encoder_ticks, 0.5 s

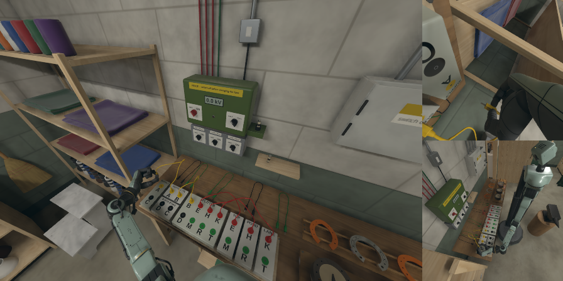R joints 17 20 81 -77 -62 -11, 602 -403 169, -39 -91 -14, 92 -40 1, 0, tips 23 42 129, 25 67 132, 9 53 80, -13 51 71. Torso joints 646. Base. Head -62 38. Camera 71 -76 839, 37 -70 -62, -88 -47 0
2236,2280,2965,1175,1347,1925,0,23,42,129,25,67,132,9,53,80,-13,51,71,646,0,0,2048,1342,2481

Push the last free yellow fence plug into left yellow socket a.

2237,2280,2965,1175,1347,1925,0,26,64,115,29,46,117,9,54,79,-13,51,71,646,0,0,2048,1342,2481
